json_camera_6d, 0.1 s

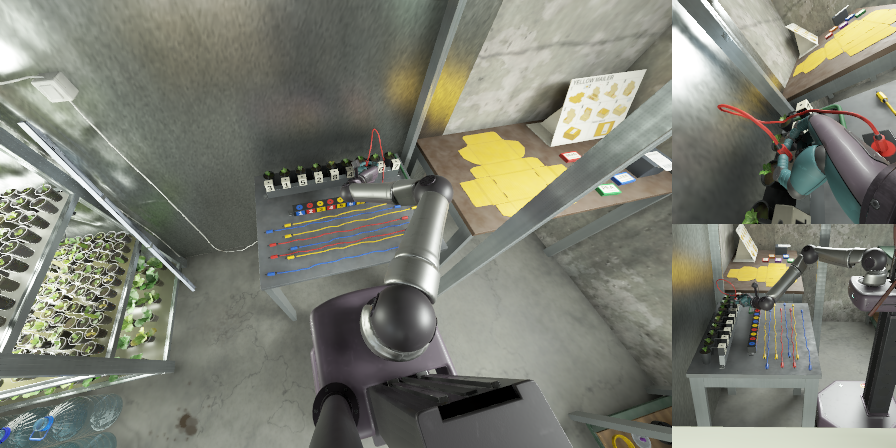R 137 -281 1057, -14 -65 74, 99 -10 9, 0, tips 19 37 106, 19 58 108, 7 45 63, -10 44 56, -22 41 51. Base. Head -12 58. Camera 854, 0 -53 -85
{"arm": {"position": [0.137, -0.281, 1.057], "rotation": [-0.016, -0.749, -0.663, 0.990, -0.103, 0.093], "gripper": 0.000, "thumb": [0.019, 0.037, 0.106], "index": [0.019, 0.058, 0.108], "middle": [0.007, 0.045, 0.063], "ring": [-0.010, 0.044, 0.056], "little": [-0.022, 0.041, 0.051]}, "base": [0.000, 0.000, 0.000], "head": [-0.217, 1.013]}

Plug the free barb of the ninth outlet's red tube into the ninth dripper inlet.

{"arm": {"position": [0.134, -0.279, 1.059], "rotation": [-0.099, -0.755, -0.648, 0.989, -0.148, 0.022], "gripper": 0.000, "thumb": [0.021, 0.062, 0.089], "index": [0.025, 0.032, 0.085], "middle": [0.007, 0.045, 0.063], "ring": [-0.010, 0.044, 0.056], "little": [-0.021, 0.041, 0.051]}, "base": [0.000, 0.000, 0.000], "head": [-0.216, 1.013]}
